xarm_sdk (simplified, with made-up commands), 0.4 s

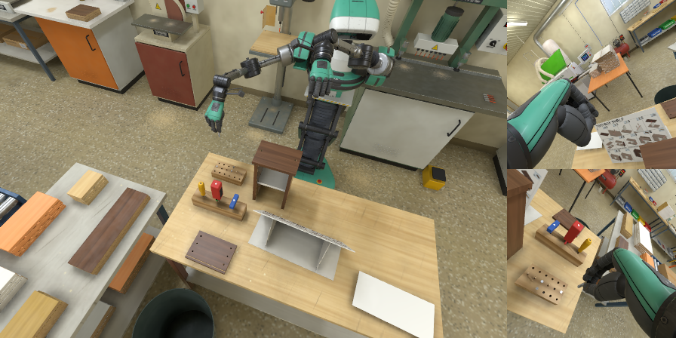R 607 -461 327, 0 0 -100, 100 1 0, 1, tips 15 39 125, 24 55 126, 6 55 125, -10 41 61, -22 40 55. L 657 -65 646, 43 5 -90, -89 -16 -43, 0, tips 21 -44 80, 17 -47 124, 6 -44 75, -10 -40 66, -22 -39 60. Base. Camera 1412 -23 1209, -58 -18 -80, -34 94 3
right.set_servo_cartesian([606.7, -461.1, 327.3, 179.8, 0.1, 90.5])
right.set_gripper_position(9)
right.move_thumb(14.9, 38.6, 125.1)
right.move_index(23.9, 54.6, 125.7)
right.move_middle(5.9, 54.6, 124.9)
right.move_ring(-9.7, 40.9, 60.9)
right.move_little(-21.8, 40.4, 55.0)
left.set_servo_cartesian([656.6, -65.3, 645.7, -154.5, -1.2, -80.7])
left.set_gripper_position(0)
left.move_thumb(21.2, -44.3, 80.3)
left.move_index(17.4, -46.8, 124.2)
left.move_middle(6.0, -43.6, 74.8)
left.move_ring(-10.0, -40.4, 66.4)
left.move_little(-22.2, -38.8, 59.8)
base.move(0.0, 0.0, 0.0)

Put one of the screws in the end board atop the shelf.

right.set_servo_cartesian([614.6, -407.9, 412.4, 180.0, 0.0, 90.5])
right.set_gripper_position(0)
right.move_thumb(15.7, 45.4, 123.5)
right.move_index(23.0, 51.3, 124.6)
right.move_middle(5.9, 52.5, 124.0)
right.move_ring(-9.8, 40.6, 61.0)
right.move_little(-21.5, 40.4, 54.9)
left.set_servo_cartesian([656.8, -64.7, 645.9, -154.4, -1.3, -80.6])
left.move_thumb(22.0, -44.8, 80.0)
left.move_index(17.0, -47.6, 124.8)
left.move_middle(6.0, -43.6, 74.7)
left.move_ring(-9.9, -40.6, 66.4)
left.move_little(-22.1, -38.9, 59.7)
base.move(-0.1, -0.1, 0.0)
